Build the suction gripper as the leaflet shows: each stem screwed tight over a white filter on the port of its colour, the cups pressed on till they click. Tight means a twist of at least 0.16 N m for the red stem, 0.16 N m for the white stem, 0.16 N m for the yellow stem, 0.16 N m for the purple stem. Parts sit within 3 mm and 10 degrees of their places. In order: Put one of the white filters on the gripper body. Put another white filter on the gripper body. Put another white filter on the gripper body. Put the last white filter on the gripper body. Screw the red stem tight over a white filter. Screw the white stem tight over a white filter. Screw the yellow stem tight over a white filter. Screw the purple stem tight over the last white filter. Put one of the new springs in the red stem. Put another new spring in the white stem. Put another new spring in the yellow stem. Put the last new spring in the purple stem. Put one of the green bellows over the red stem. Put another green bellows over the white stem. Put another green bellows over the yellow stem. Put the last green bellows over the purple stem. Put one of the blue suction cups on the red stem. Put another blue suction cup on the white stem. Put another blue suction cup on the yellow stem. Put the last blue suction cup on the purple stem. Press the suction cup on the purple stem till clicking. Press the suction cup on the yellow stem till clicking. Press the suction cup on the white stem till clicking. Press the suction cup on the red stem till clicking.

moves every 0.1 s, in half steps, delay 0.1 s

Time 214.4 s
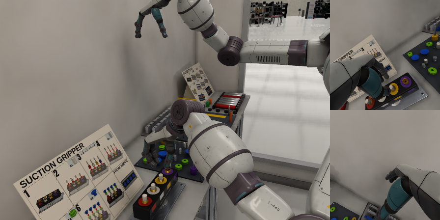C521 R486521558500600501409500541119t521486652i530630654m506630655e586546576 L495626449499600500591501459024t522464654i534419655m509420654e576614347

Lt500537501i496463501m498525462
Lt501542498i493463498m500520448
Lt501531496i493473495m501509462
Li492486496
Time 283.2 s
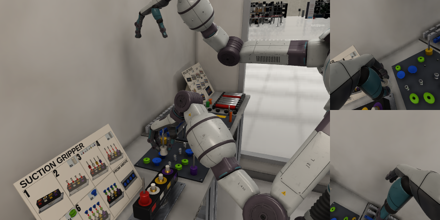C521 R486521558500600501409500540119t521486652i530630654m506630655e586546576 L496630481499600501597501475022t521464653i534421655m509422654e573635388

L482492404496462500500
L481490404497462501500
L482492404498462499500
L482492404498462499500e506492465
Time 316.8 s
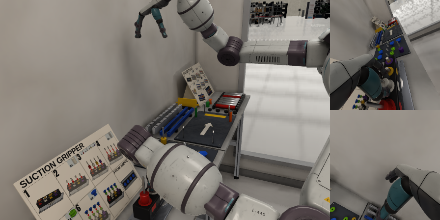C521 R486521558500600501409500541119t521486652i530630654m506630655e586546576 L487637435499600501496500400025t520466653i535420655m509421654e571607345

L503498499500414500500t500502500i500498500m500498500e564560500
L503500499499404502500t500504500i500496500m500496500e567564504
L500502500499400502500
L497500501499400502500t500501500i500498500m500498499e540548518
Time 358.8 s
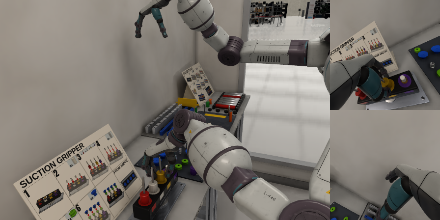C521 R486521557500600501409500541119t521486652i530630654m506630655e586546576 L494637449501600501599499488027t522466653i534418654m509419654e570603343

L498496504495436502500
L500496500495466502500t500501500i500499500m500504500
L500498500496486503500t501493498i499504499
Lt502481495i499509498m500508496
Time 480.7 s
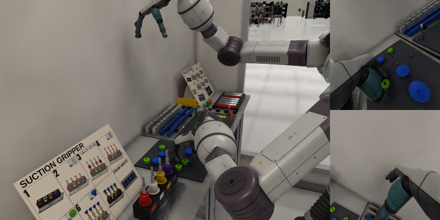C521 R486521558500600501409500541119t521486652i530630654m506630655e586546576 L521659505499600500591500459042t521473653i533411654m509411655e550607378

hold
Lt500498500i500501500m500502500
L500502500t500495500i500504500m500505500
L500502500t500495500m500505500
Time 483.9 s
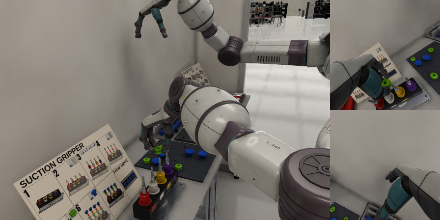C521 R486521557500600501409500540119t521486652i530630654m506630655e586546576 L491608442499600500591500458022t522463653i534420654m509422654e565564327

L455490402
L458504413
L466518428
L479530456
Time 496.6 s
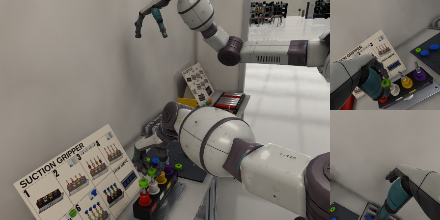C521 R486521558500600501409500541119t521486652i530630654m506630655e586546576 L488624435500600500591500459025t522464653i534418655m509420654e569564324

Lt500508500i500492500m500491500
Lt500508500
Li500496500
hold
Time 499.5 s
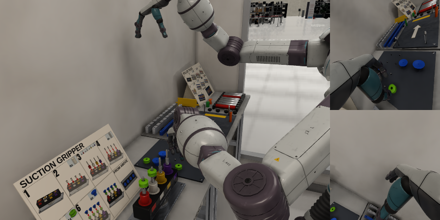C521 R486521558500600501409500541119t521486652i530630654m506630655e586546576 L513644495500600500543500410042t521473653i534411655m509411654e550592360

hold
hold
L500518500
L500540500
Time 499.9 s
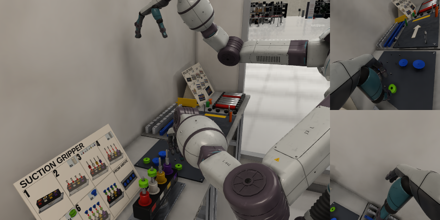C521 R486521558500600501409500541119t521486652i530630654m506630655e586546576 L513646495500600500543501410042t521473653i534411655m509411654e550593360

L502558501
L500558500e507518504
L500548500e505512503
L501534498
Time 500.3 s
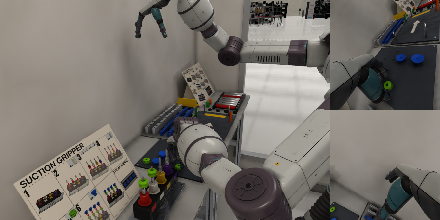C521 R486521558500600501409500541119t521486652i530630654m506630655e586546576 L513656495500600500543500410042t521473653i534411655m509411654e552596361

L502516501
hold
hold
hold
L498502499t500496500i500503500m500503500
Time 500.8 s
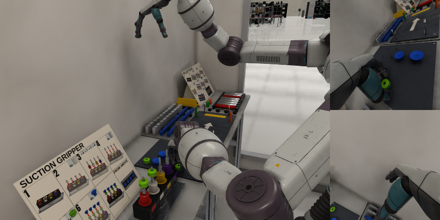C521 R486521558500600501409500541119t521486652i530630654m506630655e586546576 L513659495500600500543500410042t521473653i534411655m509411654e552597361

Lt500495500i500505500m500505500
L500502500t500495500i500505500m500505500
Lt500496500i500505500m500505500
Lt500496500i500505500m500505500
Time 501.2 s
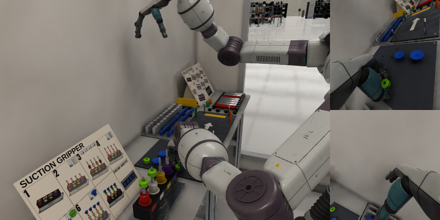C521 R486521558500600501409500541119t521486652i530630654m506630655e586546576 L513660495500600500543500410032t522468653i534416655m509416654e552598361

Lt500496500i500505500m500505500
Lt500496500i500505500m500505500
Lt500499500i500505500m500502500
Lt500501500i500502500m500500499
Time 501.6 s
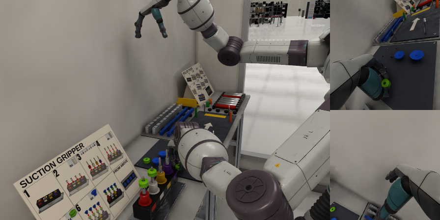C521 R486521558500600501409500541119t521486652i530630654m506630655e586546576 L513660495500600500543500410024t522465653i534422655m509421655e552598361

L500498500t500496499i499501499m500502499
L500478500t501490498i499502499m500504499
L500454500t500492498m500503499
L499424497t500493498m500504499
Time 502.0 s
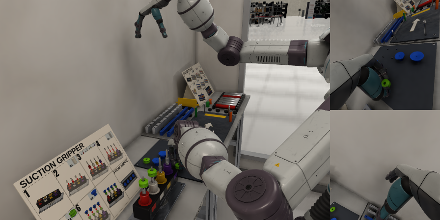C521 R486521558500600501409500541119t521486652i530630654m506630655e586546576 L513655495500600501543501410022t522464653i534422655m509421655e552596360

L498408495500498500500t500493498i499504499
L493396483500492500500
L488396470498486499500t501491498i499505499m500505498
L481400453498480499500t501490498e494448466
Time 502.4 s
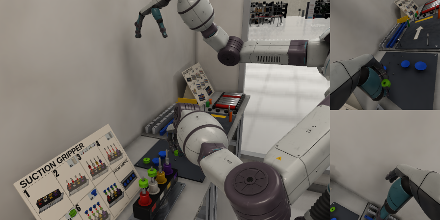C521 R486521558500600501409500541119t521486652i530630654m506630655e586546576 L512634492499600501548501412022t521464653i533422655m509421654e550588357

L475410438498474499500m499505498e501446456
L470424425500468500500i499505498e512450448
L465432418500464500500i499506498e520454445
L464442413498462499500
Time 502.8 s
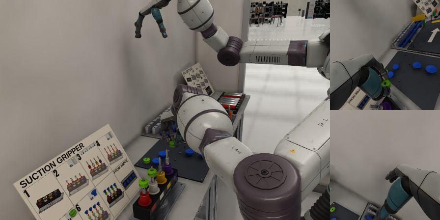C521 R486521558500600501409500540119t521486652i530630654m506630655e586547576 L506619479499600501564501423021t522463653i533422655m508422654e551580349

L464444413498462499500
L464450413498462499500
L464456415498462499500t501492498i500505499m500503499
L468486424500466500500t501491498m500504499
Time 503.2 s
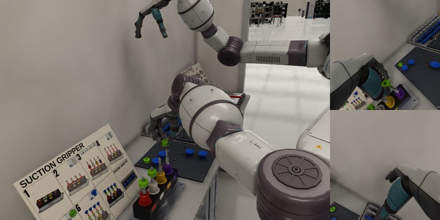C521 R486521558500600501409500541119t521486652i530630654m506630655e586547576 L499607461500600500583501444021t521463653i533422654m508422654e556571338

L475520438500472500500t501490497
L484540461497484501500t501489497i499507498m500506498
L492538485497494501500t501491498i499506498m500505498
L498524499t500493499i499505499m500504499
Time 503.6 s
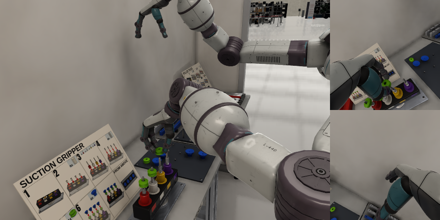C521 R486521557500600501409500540119t521486652i530630654m506630655e586546576 L494612449500600500591500458020t522463653i534422655m508422654e562568331

hold
L500500500
hold
hold
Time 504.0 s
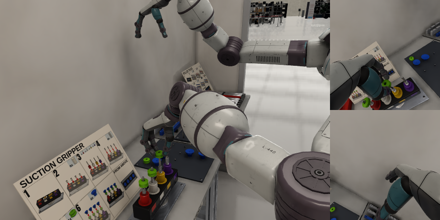C521 R486521558500600501409500541119t521486652i530630654m506630655e586546576 L494613450500600500591500458021t521464653i534422655m508422655e562569332

hold
L503502499502498510500
L505506498503498517500
L507510499503500513500
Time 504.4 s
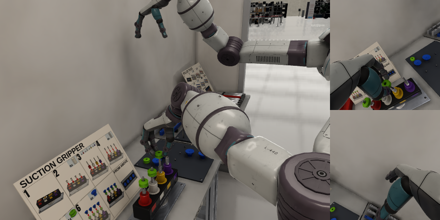C521 R486521558500600501409500540119t521486652i530630654m506630655e586546576 L494614449494600501591506459021t521464653i534422655m508422655e563569330

L504516500504502506500
L502528501
L500538500e503504499
L500536500e502504501
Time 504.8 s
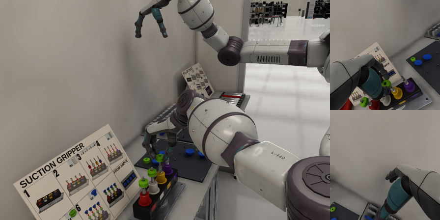C521 R486521557500600501409500540119t521486652i530630654m506630655e586546576 L495618450491600502590509458021t521464653i534422655m508422655e565569329

L500526500t501494499i499503499m500503499e502504501
L500512500t500498500i500501500m500501500
Lt500501500i500499500m500499500
hold
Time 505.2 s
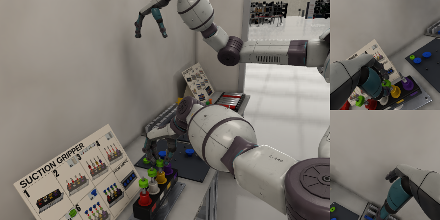C521 R486521558500600501409500541119t521486652i530630654m506630655e586546576 L495622450491600502590509458022t521464654i534422655m508422655e565570329

L500502500t500501500i500499500m500499500
Lt500501500i500499500m500499500
Lt500503500i500497500m500497500
Lt500506499i500492499m500492499
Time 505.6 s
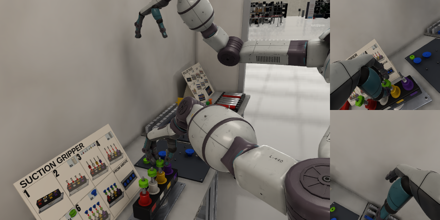C521 R486521558500600501409500541119t521486652i530630654m506630655e586546576 L495623450491600502590509458025t521466654i534420655m508420655e565570329

Lt500508500i499490500m500490500
Lt500505500i499493500m500493500
hold
hold
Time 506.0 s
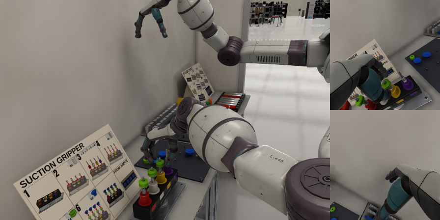C521 R486521558500600501409500541119t521486652i530630654m506630655e586546576 L495623450491600502590509458042t521473653i533411655m509411655e565570329

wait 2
L500480500
L497460505500498500500t501500500
L491444522498490499500
L488446543499484497500
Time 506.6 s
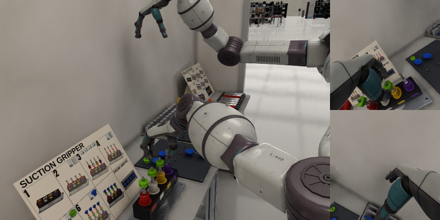C521 R486521557500600501409500541119t521486652i530630654m506630655e586546576 L494619450491600502591509459042t521473653i533411655m509411655e564569329

L480468564499478497500
L476496577497474496500
L473516582497472496500
L473520582498470499500e444546609
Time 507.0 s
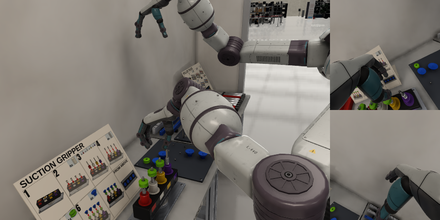C521 R486521558500600501409500541119t521486652i530630654m506630655e586546576 L491612461493600501596507473042t521473653i533411655m508411655e554577344

L474522581498470499500e451538609
L476524580498472499500e457536610
L476528580499472497500e461536610
L476528582499470497500
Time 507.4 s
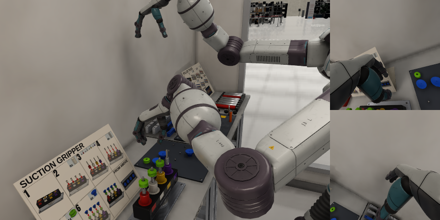C521 R486521557500600501409500541119t521486652i530630654m506630655e586546576 L485617480496600499600504496042t522473653i533411655m509411655e541587372

L474524581501470498500
L474526581500472500500
L476526580500472500500
L477526578500472500500
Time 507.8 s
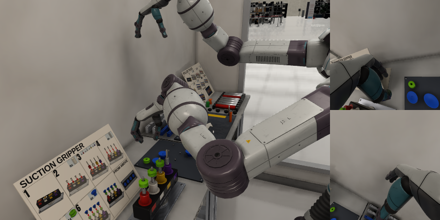C521 R486521558500600501409500541119t521486652i530630654m506630655e586546576 L480622494498600499599502515042t522473653i533411655m509411655e538592389

L479536570501474498500e494510598
L481548557500480500500
L488548534500488500500
L497542514
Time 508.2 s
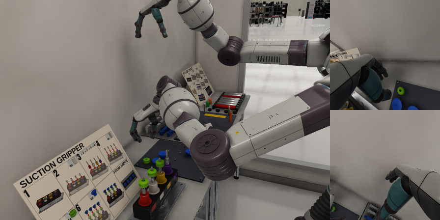C521 R486521558500600501409500541119t521486652i530630654m506630655e586546576 L475630510500600500594500534042t522473653i533411655m509411655e537596412

L499524502501498503500
L500508500
hold
hold
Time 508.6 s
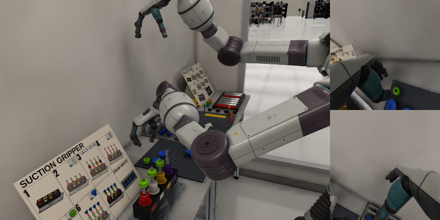C521 R486521557500600501409500540119t521486652i530630654m506630655e586546576 L475634511500600500594500535042t522473653i533411655m509411655e537597412

hold
hold
L498518499
L500542500
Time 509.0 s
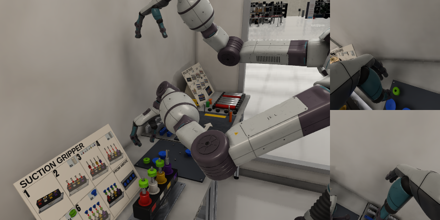C521 R486521558500600501409500541119t521486652i530630654m506630655e586546576 L475635511499600500594501535042t522473653i533411655m509411655e537597412

L502568501e511522501
L499580502e513526500
L499580502500500500500e515528501
L500570500e514526503
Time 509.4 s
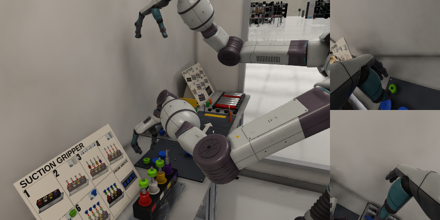C521 R486521558500600501409500541119t521486652i530630654m506630655e586546576 L475649511500600499594500535042t522473653i533411655m509411655e541603412

L500550500e511518501
L503534499
L502516501
L500506500
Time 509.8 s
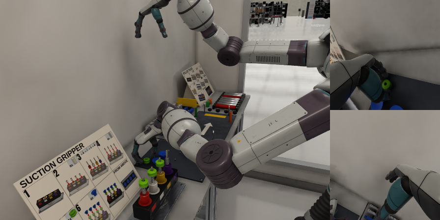C521 R486521558500600501409500541119t521486652i530630654m506630655e586546576 L475658511500600499594500535042t522473653i533411655m509411655e542606413

hold
hold
L500502500t500496500i500504500m501504500
L500502500t500495500i500506500m501505500
Lt500495500m500506500
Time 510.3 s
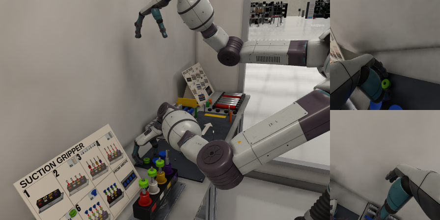C521 R486521558500600501409500541119t521486652i530630654m506630655e586546576 L475659511500600500594501535038t522471653i533413655m509412655e542606413

Lt500496500i500506500m500506500
Lt500496500i500506500m500506500
Lt500496500i500506500m500506500
Lt500496500i500506500m500506500
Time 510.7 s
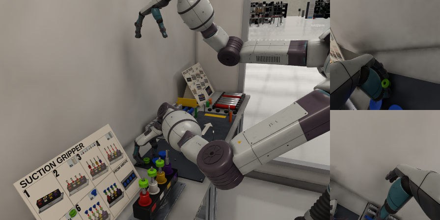C521 R486521558500600501409500541119t521486652i530630654m506630655e586546576 L475659511500600500594501535026t522466653i533420655m509420655e542606413

Lt500501500i500501500m500503500
Lt500495499i500503499m500502499
L500498500t500490497i500504498m500503497
L500480500t501486496i499506498m499504497
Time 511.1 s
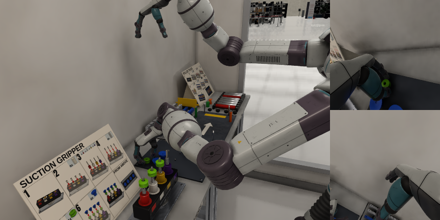C521 R486521558500600501409500541119t521486652i530630654m506630655e586546576 L475659511500600500594501535024t522467654i533422655m509422655e542606413

L500458500t501488497m499505498
L500432500i499506498m499506498
L500416500e481466497
L502402496500502500500e478458491
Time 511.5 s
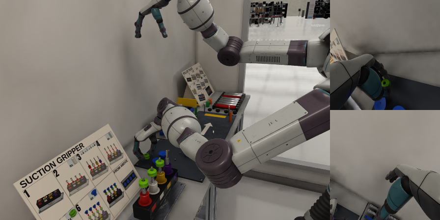C521 R486521558500600501409500541119t521486652i530630654m506630655e586546576 L475652511499600500594501535021t521464653i533423655m508422654e541604412

L506398487498506499500e478458482
L514402471499514497500e482464460
L524410456499520497500e488466438
L531424437501528498500
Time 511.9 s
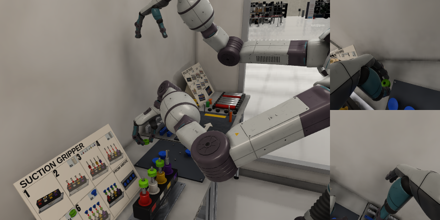C521 R486521558500600501409500541119t521486652i530630654m506630655e586547576 L477628507499600500596501528021t521464653i534423654m508423654e536594404

L538440427501534498500
L541462422499536497500
L541474422499536497500
L541480422501536498500e526474384
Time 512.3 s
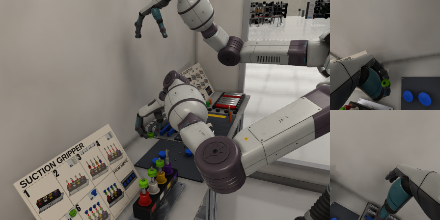C521 R486521557500600501409500540119t521486652i530630654m506630655e586546576 L485617492499600500600501505021t521464653i534423654m508423654e539590381

L542480423501536498500e531468382
L542480423501536498500e539464385
L542480423501536498500
L540482424501536498500
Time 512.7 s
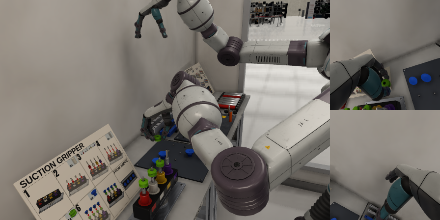C521 R486521558500600501409500540119t521486652i530630654m506630655e586546576 L493613479498600500598501482021t521464653i534423654m508423654e544585363

L538490432500532496500
L526504452502522496500
L512520475501514498500
L503520490
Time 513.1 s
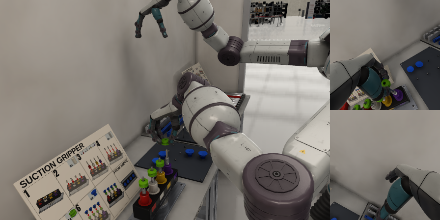C521 R486520557500600501409500540119t521486652i530630654m506630655e586546576 L501611464499600500592501460021t521464653i534423654m508423654e555577343

hold
L500500500
hold
hold
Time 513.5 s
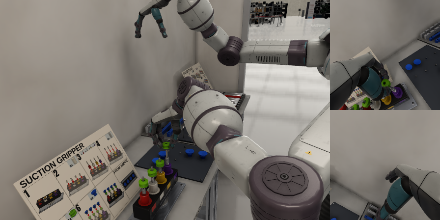C521 R486521558500600501409500541119t521486652i530630654m506630655e586546576 L501613464499600500591501458021t521464653i534423654m508423654e555577342

hold
L498508499
L498516499
L500518500
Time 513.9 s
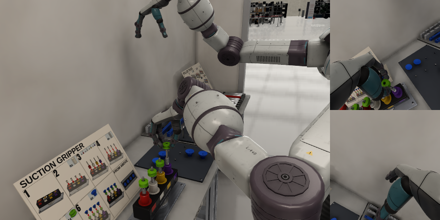C521 R486521557500600501409500541119t521486652i530630654m506630655e586546576 L501614464499600500591501458021t521464653i534423654m508423654e555577342

L500520500
L500528500
L500536500
L500532500t502489497i499507498m501504499
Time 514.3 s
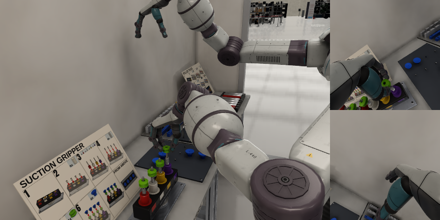C521 R486521558500600501409500541119t521486652i530630654m506630655e586546576 L501619464499600500591500458020t521464653i534423654m508423654e556580342

L500524500t501491498i499505499m500503499
L502514501t500497500i500502500m500501500
Lt500501500i500499500m499500500
hold
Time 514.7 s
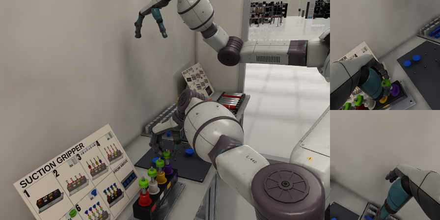C521 R486521558500600501409500541119t521486652i530630654m506630655e586546576 L501624464499600500591500458021t522464653i534423655m509423654e557581342

Lt500501500i500499500m500499500
Li500499500
Lt500503500i500497500m500496500
Lt500507500i500491500m500491500
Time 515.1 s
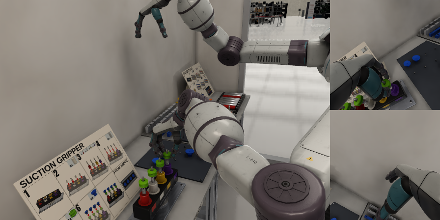C521 R486521558500600501409500541119t521486652i530630654m506630655e586546576 L501624464499600500591501458025t521466653i534421655m508422654e557581342

Lt500508500i500490500m500489500
Lt500505500
Lt500501500m501497500
hold
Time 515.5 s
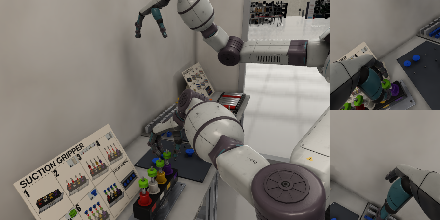C521 R486521558500600501409500541119t521486652i530630654m506630655e586546576 L501624464499600500591501458042t521474653i534411655m508411654e557581342

hold
hold
L500480500
L497462505e488484505
L491454527
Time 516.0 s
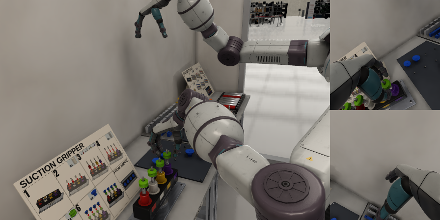C521 R486521558500600501409500541119t521486652i530630654m506630655e586546576 L501621464499600500591501458042t521473653i534411655m509411654e556579342

L484464550500500500500t500501500i499499500m500499500
L478498572t500505500i499496500m500495500
L473534582t500506500i500495500m500494500
L473558587501500503500
